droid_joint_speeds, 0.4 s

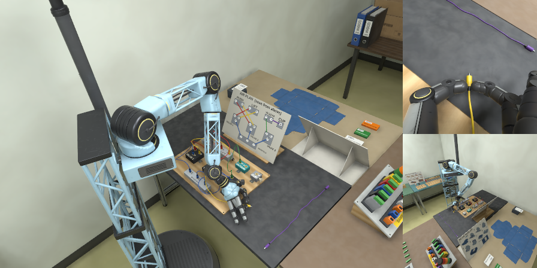R joints -38 96 -19 119 36 -45 135, 500 -85 13, 48 -48 -73, -58 -80 14, 5, tips 0 -17 158, 30 123 158, 0 12 160, -30 120 161. Torso joints 847. Camera 99 -960 1393, 17 74 -66, 94 -32 -11

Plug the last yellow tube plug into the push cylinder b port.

[0.00, -0.03, 0.00, 0.03, -0.01, -0.01, 0.00, 1.00, 0.000, 0.005, -0.001, 0.000, -0.023, 0.017, 0.000, -0.005, -0.001, 0.000, -0.028, 0.023, 0.000]
